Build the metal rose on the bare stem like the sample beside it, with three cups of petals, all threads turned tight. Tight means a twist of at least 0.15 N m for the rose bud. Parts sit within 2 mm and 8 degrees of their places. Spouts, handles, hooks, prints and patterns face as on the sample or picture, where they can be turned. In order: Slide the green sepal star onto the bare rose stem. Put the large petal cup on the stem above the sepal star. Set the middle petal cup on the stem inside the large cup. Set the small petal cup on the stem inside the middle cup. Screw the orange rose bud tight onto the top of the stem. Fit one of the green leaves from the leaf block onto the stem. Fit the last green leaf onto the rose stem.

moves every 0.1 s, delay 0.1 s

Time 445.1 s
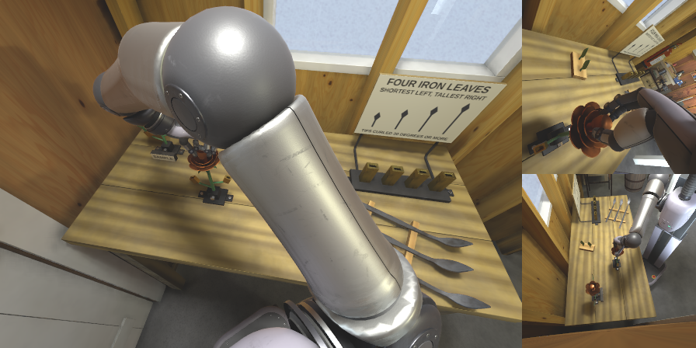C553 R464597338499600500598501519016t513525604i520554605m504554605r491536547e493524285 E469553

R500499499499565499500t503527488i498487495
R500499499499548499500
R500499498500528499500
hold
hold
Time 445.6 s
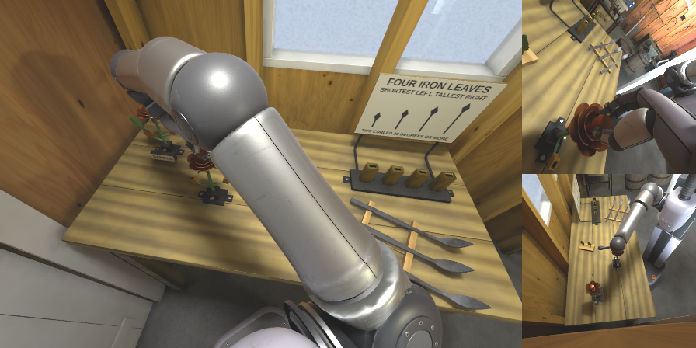C553 R463597338500600500588500453016t513525604i520554605m504554605r491536547e489534294 E469553

Rt504527488i497486495m501488495
hold
Rt502521492i498489497m500491496
Rt500508498i500496499m499497499
Rt499499500i501500500m499501500
Rt500498500i500502500m499502500
hold
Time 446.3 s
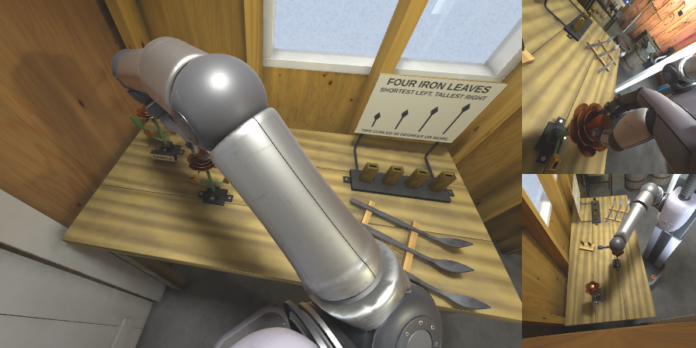C553 R463597338500600500587500451018t513524604i521555605m504555605r491536547e489535294 E469553

Rm500501500
R500499499500497500500t500497500i500503500m500503500
R500499499500478500500
R500499499500456501500i500501500
R501499499500438501500t499498500m501502500r500499504e511470476
R501499498500429500500i500501500r501498505e521465477
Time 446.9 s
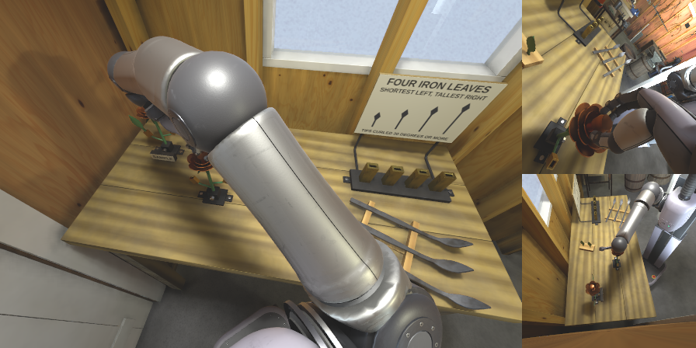C553 R463597338500600500594500466026t513520604i520559605m504559605r491536547e488533291 E469553

R500499498501426500500r501498506
R499499499501424500500r500499505e535464478
R499498498501424500500
R499498498500424500500
R499499498500424500500e553474492
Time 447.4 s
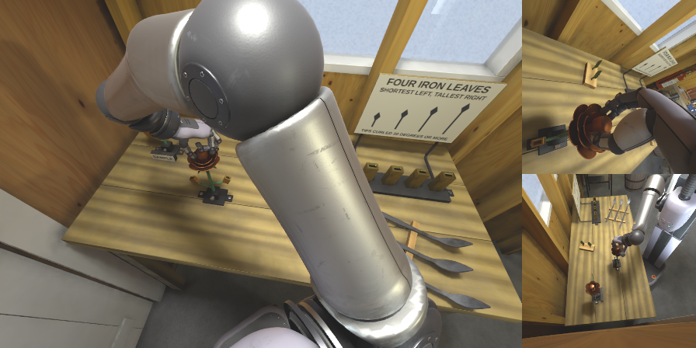C553 R464597338500600500581500558029t512519604i520560605m505560605r491534554e499519283 E469553

R499499498500424500500
R499500498500424501500e565488511
R499500497500424501500
R499500497500424501500
R499499497501424501500
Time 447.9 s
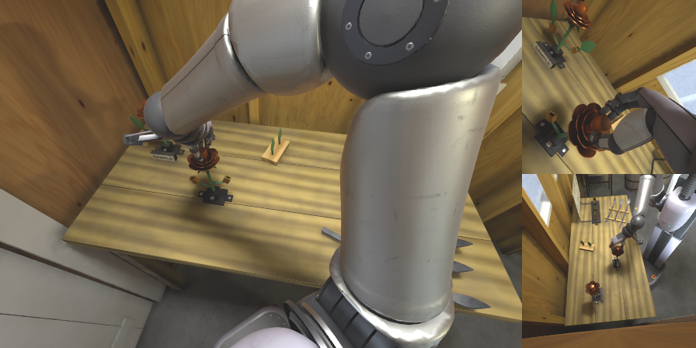C553 R464597338500600499495501600029t512519604i520560605m505560605r491534555e520512284 E469553

R499499498501427501500
R499499500501430501500
R500498502501432502500
R501498502501433502500
R502498502501432502500
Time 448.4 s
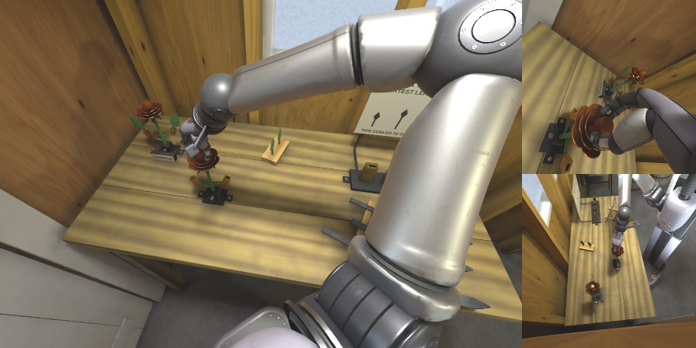C553 R463597337501600499415502553029t512519604i520560605m505560605r491534555e548528302 E469553

R502498501501430502500
R501499500501426502500
R500499500500424502500
R499499499500423502500
R498499499499423502500e441520519
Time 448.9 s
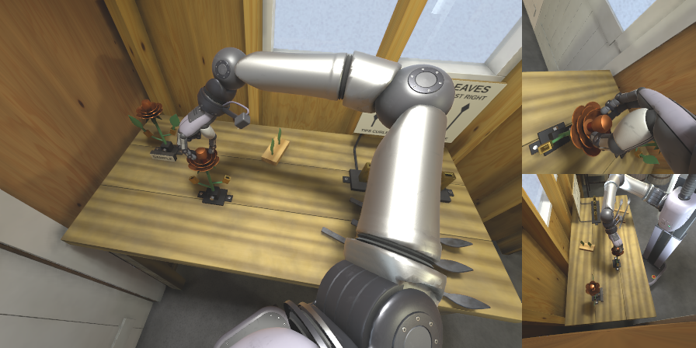C553 R463597338502600500407502464029t512519604i520560605m505560605r491534555e549548316 E469553

R498499498499423502500
R499499498499423502500
R499499498499433501500
R500499497499455500500
hold
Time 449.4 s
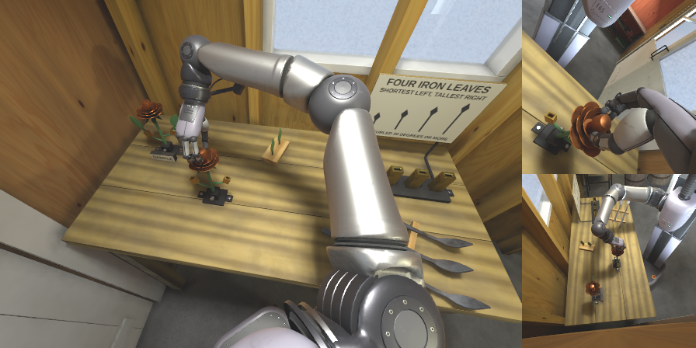C553 R463597338500600501471501404029t512519604i520560605m505560605r491534555e526554321 E469553

R501498498500491500500
Rt500504500i499496500m500496500
R500499499
Rt500502500i500499500m500499500
Rt501512497i499495499m500495498r500500499
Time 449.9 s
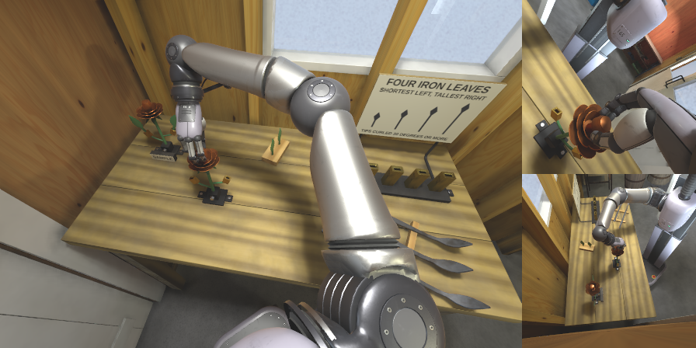C553 R463597338500600500501500400023t513521604i520557605m505557605r491534555e521555321 E469553

Rt502523492i499490497m500490496r500500497
Rt503527489i499487496m500488495
Rt502519493i499491497m500492497
Rt502518494r500500498
R500499498500510500500t503526490i498487496m499488496r500500498
